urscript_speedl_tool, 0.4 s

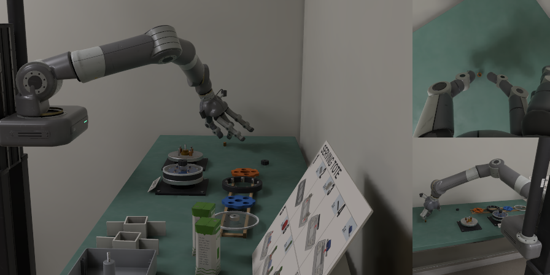R 70 466 2152, 37 89 28, 71 -7 -70, 25, tips 0 -25 176, 30 124 157, 0 23 178, -30 125 157. Base. Camera 519, 0 22 98, 100 0 0

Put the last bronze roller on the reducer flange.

speedl(in_tool([-0.001, -0.003, 0.015, 0.00, 0.00, 0.00]), a=5)
rq_move(214)
set_thumb([0.000, 0.000, 0.000])
set_index([0.000, 0.000, 0.000])
set_middle([0.000, 0.000, 0.000])
set_ring([0.000, 0.000, 0.000])
set_base([0.000, 0.000, 0.000])
